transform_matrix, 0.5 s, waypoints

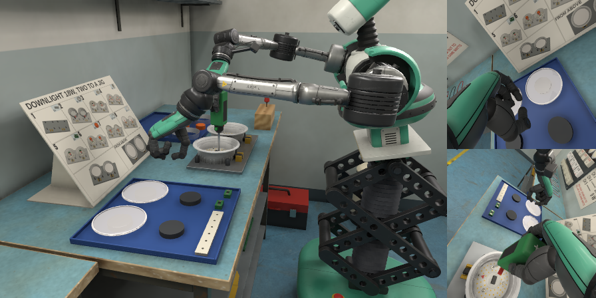R 520 198 978, -2 2 -100, 14 99 1, 35, tips 19 22 124, 19 73 125, 3 72 125, -13 65 121, -27 68 109. L 575 477 904, -1 0 -100, -98 -18 1, 4, tips 17 -33 106, 18 -61 108, 7 -43 74, -10 -40 66, -21 -39 60. Base. Camera 263 1178 1229, 22 -91 -36, -97 -24 0
right matrix: -0.989 0.144 -0.023 0.520 0.143 0.990 0.017 0.198 0.025 0.014 -1.000 0.978; gripper: 0.035; thumb: 0.019 0.022 0.124; index: 0.019 0.073 0.125; middle: 0.003 0.072 0.125; ring: -0.013 0.065 0.121; little: -0.027 0.068 0.109
left matrix: 0.178 -0.984 -0.005 0.575 -0.984 -0.178 -0.002 0.477 0.001 0.005 -1.000 0.904; gripper: 0.004; thumb: 0.017 -0.033 0.106; index: 0.018 -0.061 0.108; middle: 0.007 -0.043 0.074; ring: -0.010 -0.040 0.066; little: -0.021 -0.039 0.060
base: 0.000 0.000 0.000

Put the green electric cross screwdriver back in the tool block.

right matrix: -0.989 0.145 -0.023 0.520 0.145 0.989 0.018 0.198 0.026 0.015 -1.000 0.982; gripper: 0.020; thumb: 0.015 0.066 0.104; index: 0.020 0.044 0.115; middle: 0.004 0.057 0.120; ring: -0.011 0.060 0.120; little: -0.027 0.067 0.109
left matrix: 0.171 -0.985 -0.006 0.574 -0.985 -0.171 -0.002 0.477 0.001 0.006 -1.000 0.904; thumb: 0.017 -0.034 0.106; little: -0.022 -0.039 0.059
base: 0.000 0.000 -0.001
